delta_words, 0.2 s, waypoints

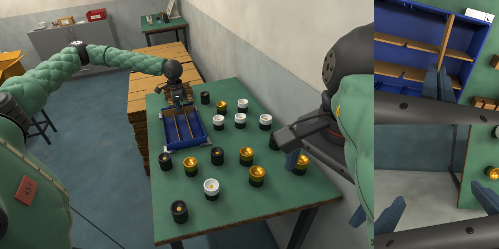R 182 319 214, 0 100 0, -44 0 90, 110. L -112 580 886, -3 100 0, -18 0 98, 2. Base. Camera 638, -7 61 79, 99 12 0

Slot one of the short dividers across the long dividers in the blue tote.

R right 0 L left 2 down 18 tipright 2 close 2 B500500500
